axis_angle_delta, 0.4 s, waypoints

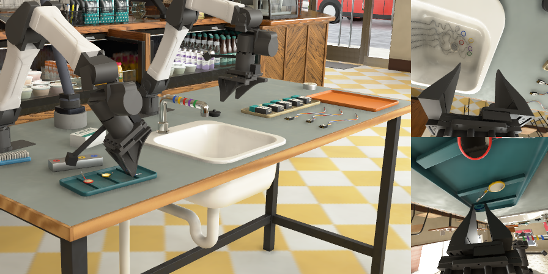R 495 -246 854, 18 54 -82, -96 29 -2, 21. L 398 296 938, -3 -4 -100, 1 100 -4, 75. Camera 1452 -1220 1316, -58 77 -27, 79 61 3

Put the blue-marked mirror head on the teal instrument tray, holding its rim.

right position: 0.0 -0.2 -0.3; gripper: 2.1
